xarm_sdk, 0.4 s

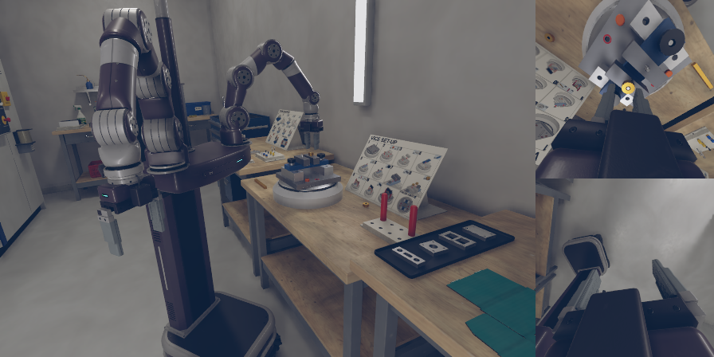R 269 -479 255, 0 0 -100, 0 -100 0, 94. L 282 483 242, 1 0 -100, -99 13 -1, 34. Base. Camera 783 -824 537, -48 83 -30, 87 48 -6
right.set_servo_cartesian([268.8, -479.2, 254.8, -180.0, 0.1, 0.0])
right.set_gripper_position(850)
left.set_servo_cartesian([281.9, 483.0, 242.4, -179.6, 0.3, -97.5])
left.set_gripper_position(308)
base.move(0.0, 0.0, 0.0)

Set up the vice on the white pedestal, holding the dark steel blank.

right.set_servo_cartesian([269.1, -479.3, 254.6, -179.9, 0.1, 0.0])
left.set_servo_cartesian([339.7, 469.7, 242.6, -179.8, 0.0, -70.6])
left.set_gripper_position(362)
